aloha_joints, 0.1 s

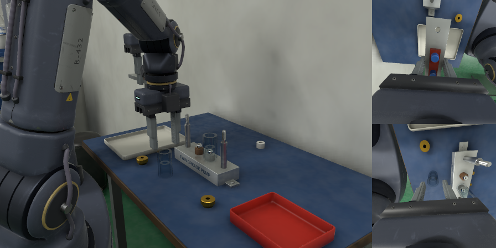R joints -46 24 -1 109 -15 62 -49, 319 8 85, 0 0 -100, 98 22 0, 44. L joints -57 -2 -41 105 -21 83 -57, 344 221 183, 0 0 -100, -98 -22 0, 43. Torso joints 380. Base. Camera 130 -674 367, 31 89 -33, 94 -34 -3
[-0.993, -0.040, -0.707, 1.836, -0.363, 1.447, -0.997, 0.39, -0.800, 0.419, -0.023, 1.908, -0.269, 1.081, -0.854, 0.40, 0.380, 0.000, 0.000, 0.000]

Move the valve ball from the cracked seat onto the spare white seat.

[-0.993, -0.040, -0.706, 1.833, -0.362, 1.450, -0.997, 0.23, -0.762, 0.475, -0.026, 1.782, -0.269, 1.141, -0.909, 0.40, 0.380, 0.000, 0.000, 0.000]
